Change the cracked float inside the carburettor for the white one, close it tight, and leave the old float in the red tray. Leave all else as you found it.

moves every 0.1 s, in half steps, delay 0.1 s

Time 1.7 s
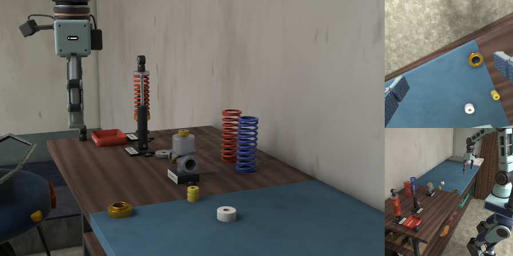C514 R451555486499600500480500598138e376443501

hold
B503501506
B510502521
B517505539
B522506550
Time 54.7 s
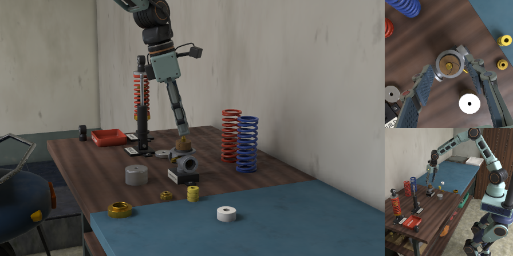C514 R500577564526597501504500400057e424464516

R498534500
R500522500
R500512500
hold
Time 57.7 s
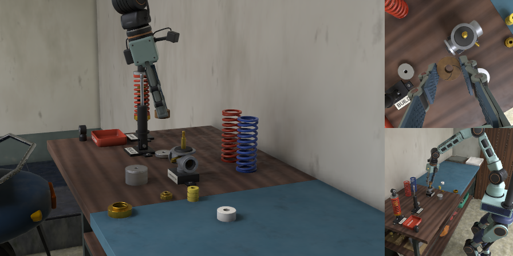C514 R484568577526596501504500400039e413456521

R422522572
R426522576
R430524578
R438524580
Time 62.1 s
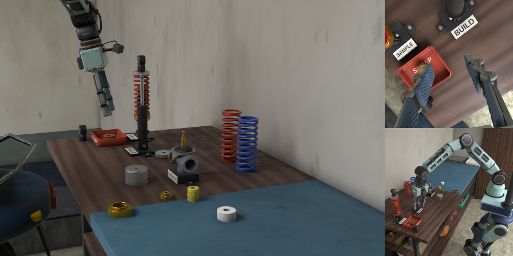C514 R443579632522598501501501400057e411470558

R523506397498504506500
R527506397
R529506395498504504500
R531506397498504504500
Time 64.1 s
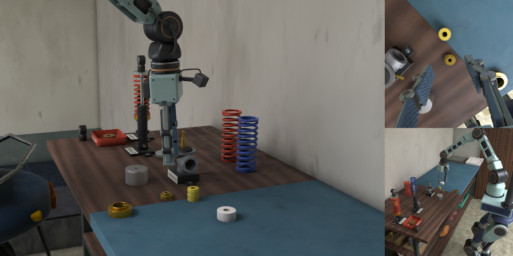C514 R496585529505600500491500400057e424466498

R580508426500504502500
R580512428500504502500
R580522430498502502500
R574534436498502502500
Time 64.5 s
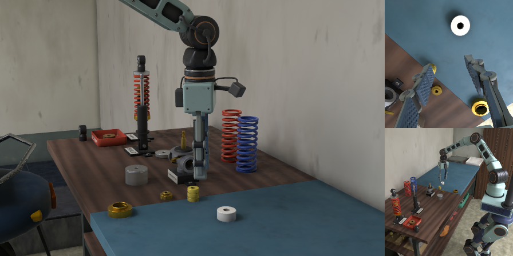C514 R511586515503600500489501401057e433478491

R559544450500502502500
R537550469500502502500
R520540485
R508520498
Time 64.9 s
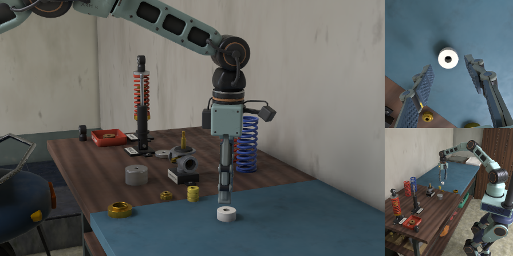C514 R523595503499600500487500401057e442494490

hold
hold
hold
R498512502
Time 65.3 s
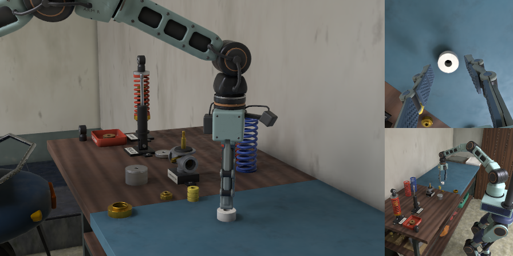C514 R524598503500600500487500401057e443496490

R498524504
R498530502
R500530500
R500524500
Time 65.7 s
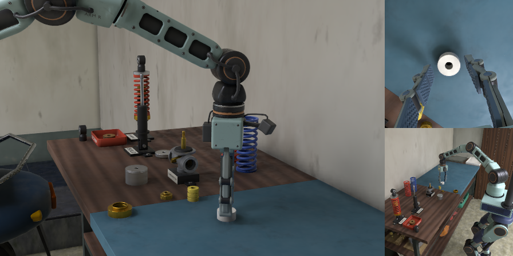C514 R524603503500600500487500401057e444498490

R500516500
R500506500
hold
R500500500500500500480
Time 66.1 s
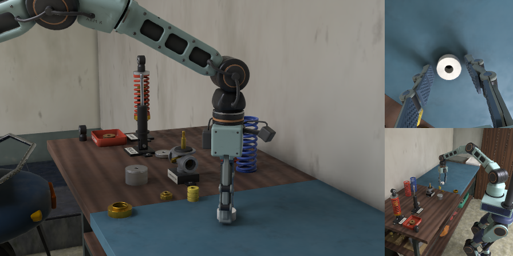C514 R524606503500600500487500401057e445500490

hold
hold
hold
hold
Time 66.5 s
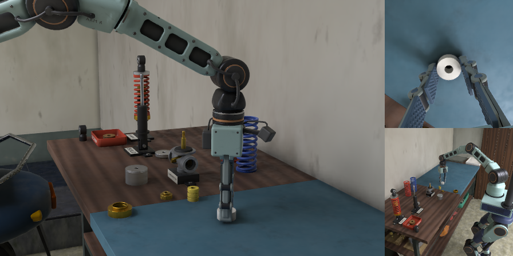C514 R524606503500600500487500401038e445499490

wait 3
R498476502
R496452510
R487434532
R478432559
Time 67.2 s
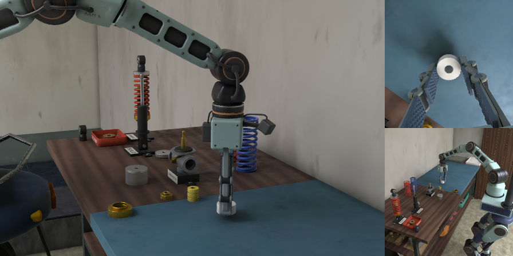C514 R523601504500600500487500401038e443496490

R472436577
R469446583
R467450587
R467454587
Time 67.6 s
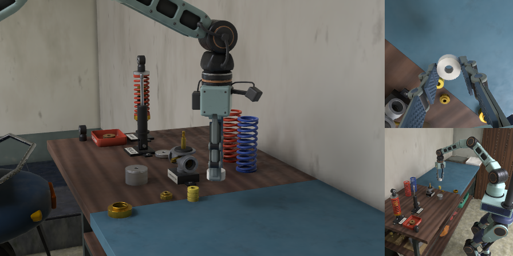C514 R518587519500600500487500401038e439485496

R467456589
R467458589e487474532
R465458591
R467460587
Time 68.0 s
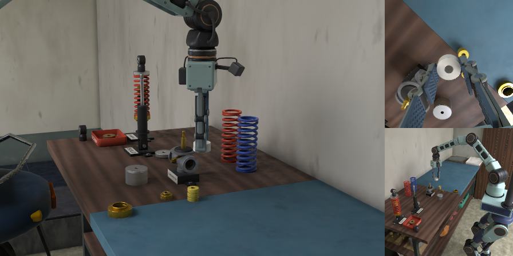C514 R511578536500600500487500401038e435477504

R465464593
R465474589
R474496569
R483516547
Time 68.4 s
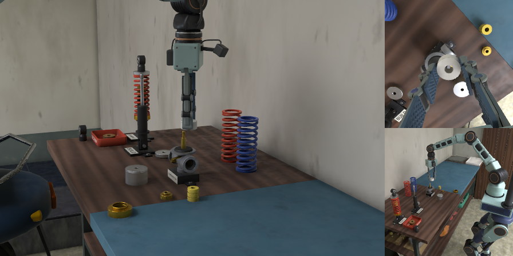C514 R503569558500600499487500401038e432473513

R493516520
R498506506
hold
hold
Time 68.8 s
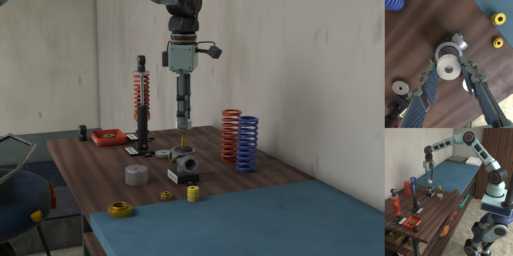C514 R501572565500600499487500401038e433474517

R500512500
R500522500
R500528500
R500528500
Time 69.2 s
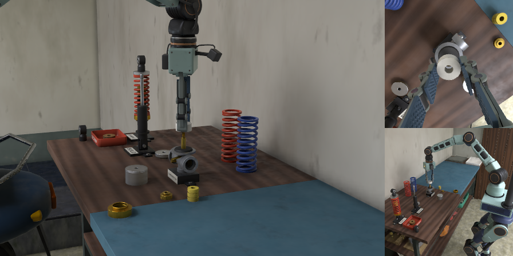C514 R501574565500600500487500401038e433475516

R500528500
R500528500
R500528500
R500526500
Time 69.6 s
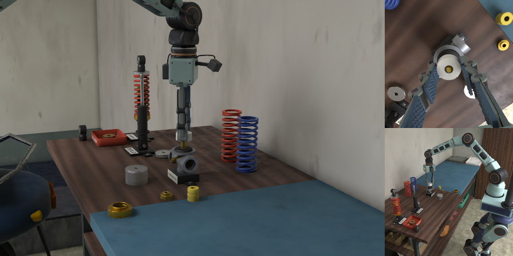C514 R501580565500600500487500401038e435477517

R500522500
R500516500
hold
R500502500
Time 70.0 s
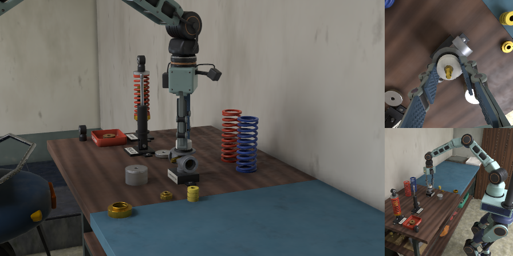C514 R501585565500600500487500401038e436479517

hold
hold
R500502500500500500512
hold
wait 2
